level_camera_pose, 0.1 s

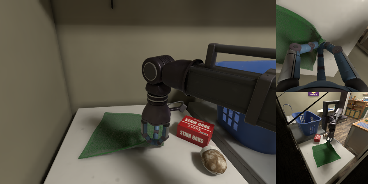R 58 350 397, 0 100 0, -23 0 -97, 3, tips 0 -19 143, 4 -2 145, -5 -3 145. Camera 1270, 0 39 92, 100 -1 0
R514587349500600500477500403003t500500500i500500500m500500500

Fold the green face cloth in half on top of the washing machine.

R517587364500600500477500403038t500523487i463483462m537484462
